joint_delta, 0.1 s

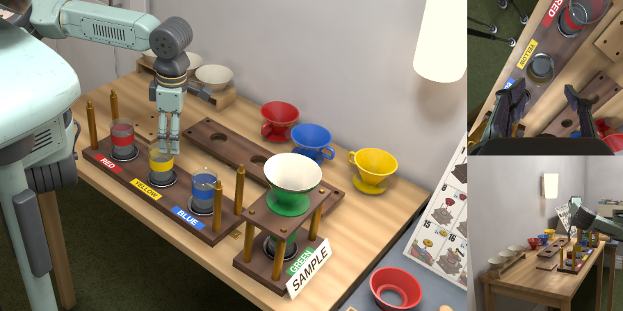R joints -66 109 66 134 60 93 -17, 528 -38 143, 0 0 -100, 82 57 0, 70. Torso joints 603. Base. Camera -180 -765 906, 62 48 -62, 65 -76 6

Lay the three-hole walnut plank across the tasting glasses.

R582497552432540499573540 B500500500
